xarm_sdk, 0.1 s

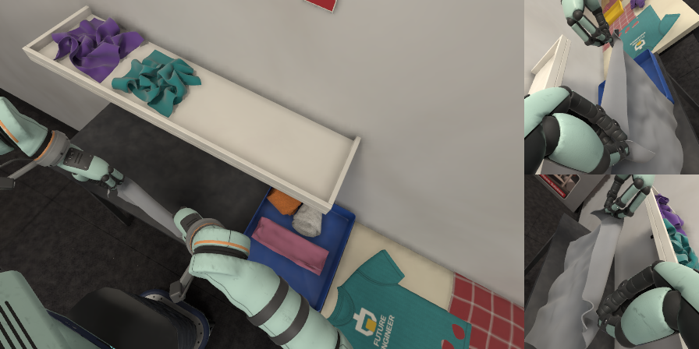R 368 -82 1203, 4 1 -100, 44 90 3, 0, tips 12 41 101, 17 47 105, 3 44 103. L 369 126 1203, 4 -1 -100, -37 93 -3, 0, tips 14 -37 102, 18 -48 105, 3 -48 104. Base. Camera 268 -220 1776, 45 11 -89, 46 -88 12
right.set_servo_cartesian([367.7, -82.0, 1203.1, 178.3, 1.8, 153.8])
right.set_gripper_position(0)
right.move_thumb(12.0, 40.5, 101.4)
right.move_index(17.4, 47.1, 104.9)
right.move_middle(3.3, 43.6, 103.1)
left.set_servo_cartesian([368.6, 126.3, 1202.6, -178.3, 2.0, -158.0])
left.set_gripper_position(0)
left.move_thumb(14.0, -36.6, 102.3)
left.move_index(17.8, -47.6, 104.8)
left.move_middle(3.1, -48.2, 104.3)
base.move(0.0, 0.0, 0.0)

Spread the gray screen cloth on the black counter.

right.set_servo_cartesian([367.2, -81.6, 1195.5, 178.1, 1.5, 153.8])
right.move_thumb(14.9, 49.7, 96.7)
right.move_index(16.8, 35.8, 100.2)
right.move_middle(3.5, 41.8, 102.2)
left.set_servo_cartesian([368.2, 126.6, 1195.1, -178.2, 1.6, -158.0])
left.move_thumb(15.0, -48.7, 97.1)
left.move_index(17.0, -36.9, 100.6)
left.move_middle(3.4, -44.5, 102.3)
base.move(0.0, 0.2, 0.0)
